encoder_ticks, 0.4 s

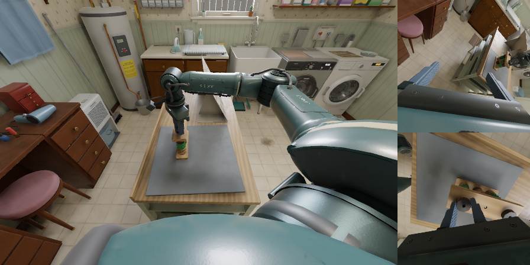R joints 82 41 -84 91 -96 90 -41, 505 -206 175, 0 -1 -100, 100 0 0, 31. L joints -15 55 58 123 -83 93 9, 355 413 346, 65 -41 -64, -23 -91 35, 110. Torso joints 482. Base. Head -32 44. Camera 98 -44 573, 61 -38 -70, -54 -84 0
2979,2519,1087,3084,951,3078,1587,31,1882,2675,2710,3452,1101,3101,2151,110,482,0,0,2048,1679,2551

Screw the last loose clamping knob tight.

2969,2522,1098,3085,945,3075,2170,26,1882,2674,2709,3452,1100,3100,2150,110,483,0,0,2048,1680,2551
